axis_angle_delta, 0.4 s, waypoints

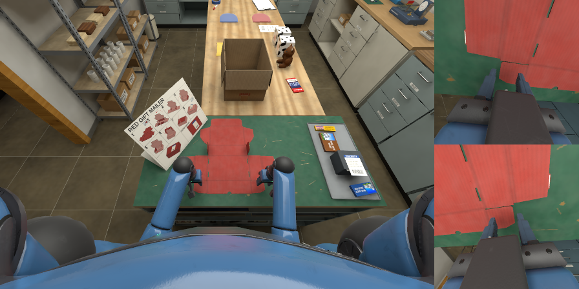R 379 -231 44, 5 9 -99, 1 -100 -9, 45. L 378 108 45, 5 -9 -99, 1 -100 9, 45. Base. Head 0 58. Camera 101 0 849, 53 0 -85, 0 -100 0

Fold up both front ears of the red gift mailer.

right position: -0.2 0.0 0.1
left position: -0.2 0.0 0.0
